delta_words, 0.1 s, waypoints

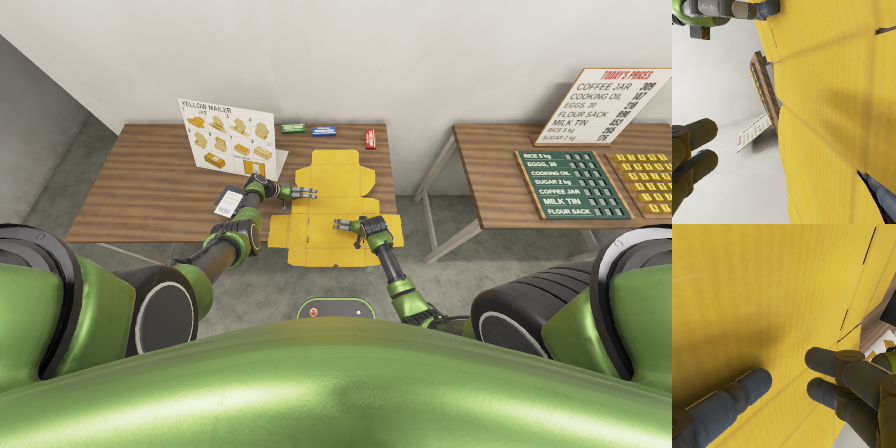R 20 883 388, -70 61 37, -70 -70 -16, 22, tips 0 -17 144, 12 22 146, -12 22 146. L -104 846 511, 98 22 -2, -20 90 38, 91, tips 0 55 145, 12 -53 147, -12 -53 147. Base. Head 0 66. Camera 910, 0 91 41, 100 0 0

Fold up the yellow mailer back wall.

R right 2 down 5 near 1 tipaway 0 open 28t500472504i500501500m500501500 L away 1 tipaway 0 close 2t500496501i500500500m500500500 B501500500 E497499
